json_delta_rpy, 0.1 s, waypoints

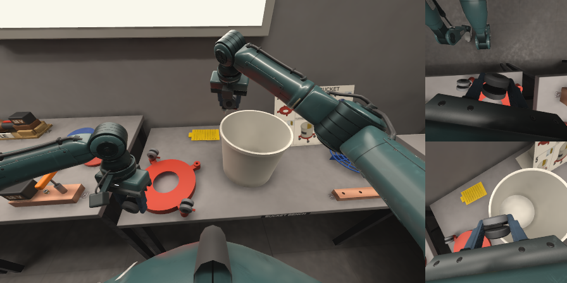R 631 -59 348, 40 -9 -91, -22 -98 0, 47. L 318 216 208, -17 3 -98, 20 98 0, 47. Base. Head 0 42. Camera 114 1 629, 74 0 -67, 0 -100 0

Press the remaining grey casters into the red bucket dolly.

{"right": {"position": {"x": -0.7, "y": -1.0, "z": 0.7}, "rotation": {"roll": 0.1, "pitch": 0.0, "yaw": 0.0}, "grip": 0.34}, "left": {"position": {"x": 0.0, "y": -1.1, "z": 0.6}, "rotation": {"roll": 0.1, "pitch": 0.0, "yaw": 0.0}, "grip": 0.34}, "base": {"forward": -20.2, "left": 61.3, "turn_left": 3.2}, "head": {"pan": -0.1, "tilt": -0.9}}
